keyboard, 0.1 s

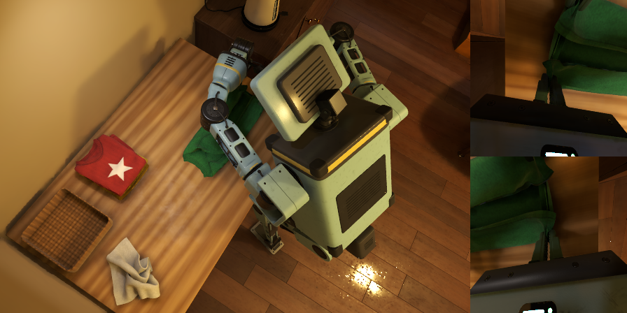R 249 1372 800, -14 99 -4, 54 11 84, 6. L 149 1372 876, 2 99 -16, -54 -12 -84, 6. Base. Camera 1412, 9 92 37, 100 -10 0

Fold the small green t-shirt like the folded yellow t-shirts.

R> a1 r7 s2 i1 L> a2 r7 s2
